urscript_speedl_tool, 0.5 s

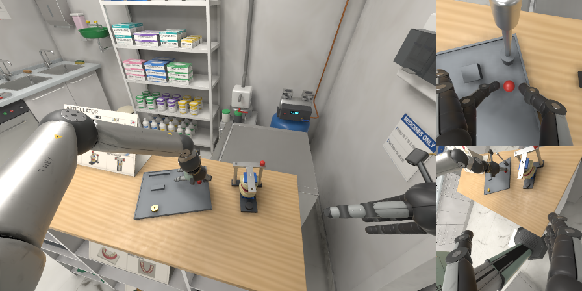R 261 329 197, -57 74 35, 82 52 23, 126, tips 0 -75 145, 23 74 147, 0 74 147, -23 74 147. L -89 659 577, 5 90 43, 98 2 -17, 32, tips 0 26 145, 23 -101 131, 0 -24 147, -23 -102 129. Base. Camera 694, 0 62 78, 100 0 0

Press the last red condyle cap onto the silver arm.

speedl(in_tool([0.000, 0.000, 0.000, 0.00, 0.00, 0.00]), a=5) # right
rq_move(0) # right
set_thumb([0.000, 0.000, 0.000]) # right
set_index([0.000, 0.000, 0.000]) # right
set_middle([0.000, 0.000, 0.000]) # right
set_ring([0.000, 0.000, 0.000]) # right
speedl(in_tool([-0.005, 0.000, 0.010, 0.00, 0.00, 0.00]), a=5) # left
rq_move(217) # left
set_thumb([0.000, -0.011, 0.000]) # left
set_index([0.000, 0.000, 0.000]) # left
set_middle([0.000, 0.009, 0.000]) # left
set_ring([0.000, 0.000, 0.000]) # left
set_base([0.000, 0.000, 0.000])
